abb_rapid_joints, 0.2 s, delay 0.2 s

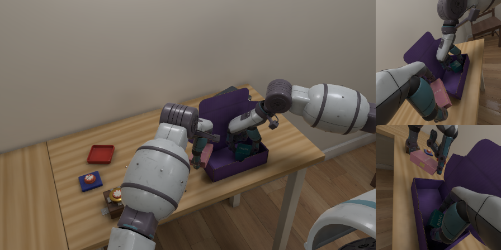R joints 73 33 -60 95 56 -67 4, 738 -41 843, -8 -8 -99, 68 73 -11, 28, tips 21 24 153, 22 89 154, 9 56 79. L joints 62 41 -39 108 56 -73 1, 709 137 925, 0 0 -100, -72 69 0, 55, tips 21 -12 153, 21 -120 156, 9 -55 79. Torso joints 483. Base. Camera -22 488 1716, 71 -30 -64, -41 -91 -3
T_ROB_R: MoveAbsJ [72.8,32.9,-59.6,95.2,55.8,-67.2,4.3], vmax, fine, tool0;
T_ROB_R: g_MoveTo 27.9;
T_ROB_R: Set_thumb [21.3,24.0,153.2];
T_ROB_R: Set_index [22.1,88.8,154.5];
T_ROB_R: Set_middle [8.5,55.6,78.6];
T_ROB_L: MoveAbsJ [61.5,40.6,-39.0,108.5,56.4,-73.2,1.0], vmax, fine, tool0;
T_ROB_L: g_MoveTo 54.8;
T_ROB_L: Set_thumb [21.3,-12.1,153.4];
T_ROB_L: Set_index [21.2,-119.7,155.7];
T_ROB_L: Set_middle [8.8,-54.9,78.8];
Set_torso [482.7];
Set_base [0.0,0.0,0.0];

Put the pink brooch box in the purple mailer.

T_ROB_R: MoveAbsJ [72.4,32.9,-60.1,94.7,55.4,-66.2,4.1], vmax, fine, tool0;
T_ROB_R: g_MoveTo 12.8;
T_ROB_R: Set_thumb [22.0,37.0,151.5];
T_ROB_R: Set_index [24.0,74.4,151.6];
T_ROB_R: Set_middle [8.5,55.6,78.5];
T_ROB_L: MoveAbsJ [61.4,40.6,-39.0,108.4,56.4,-73.1,1.0], vmax, fine, tool0;
T_ROB_L: g_MoveTo 39.8;
T_ROB_L: Set_thumb [21.5,-25.4,153.2];
T_ROB_L: Set_index [21.7,-108.1,157.7];
T_ROB_L: Set_middle [8.8,-55.0,78.7];
Set_base [0.1,0.0,0.0];
